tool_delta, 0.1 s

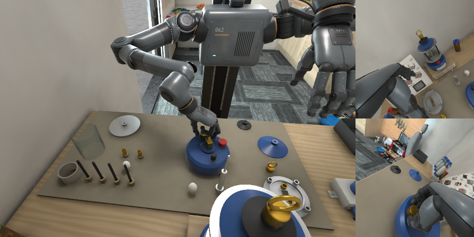R 89 469 448, 0 100 0, 99 0 -14, 28, tips 16 25 123, 26 69 124, 6 69 124, -13 40 63. L 284 222 328, 0 100 0, 8 0 100, 96, tips 17 13 122, 29 -106 123, 6 -107 125, -18 -107 121. Base. Camera 562, -1 66 75, 100 2 0

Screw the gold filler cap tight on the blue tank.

R500500500500500498501t500499501i500500500m500501500r500500503 L500500500 B500500500
